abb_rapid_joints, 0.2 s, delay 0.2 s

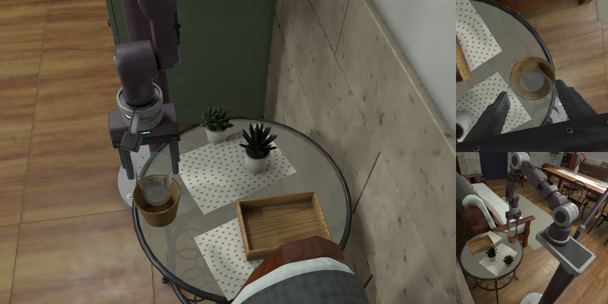R joints -6 63 0 105 -2 12 8, 502 -4 763, 0 0 -100, 0 -100 0, 71. Camera 1028 39 1461, -61 11 -78, 16 99 2
MoveAbsJ [-6.0,62.7,0.3,105.3,-2.0,12.4,8.0], vmax, fine, tool0;
g_MoveTo 71.2;

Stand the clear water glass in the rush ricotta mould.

MoveAbsJ [-6.0,72.0,0.2,100.2,-2.3,8.0,8.2], vmax, fine, tool0;
g_MoveTo 65.3;
